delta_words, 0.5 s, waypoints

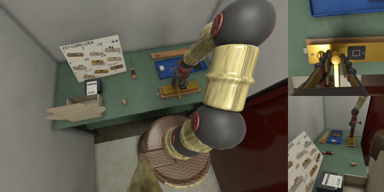R 242 837 442, -1 100 0, 98 1 20, 24. Base. Camera 943, 0 92 39, 100 0 0

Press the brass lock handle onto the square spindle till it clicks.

R down 19 near 2 tipaway 0 close 24 B500500500
